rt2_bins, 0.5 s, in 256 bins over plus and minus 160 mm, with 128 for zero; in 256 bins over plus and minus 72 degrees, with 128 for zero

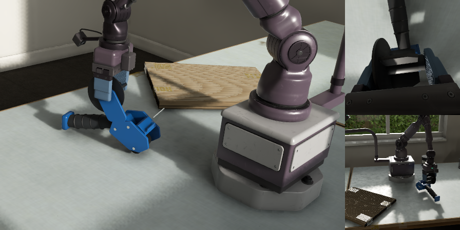R 346 150 880, 0 0 -100, 31 -95 0, 69. Camera -472 967 1346, 56 -72 -41, -76 -65 10

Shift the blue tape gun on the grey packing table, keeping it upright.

0 128 128 122 129 128 127 96
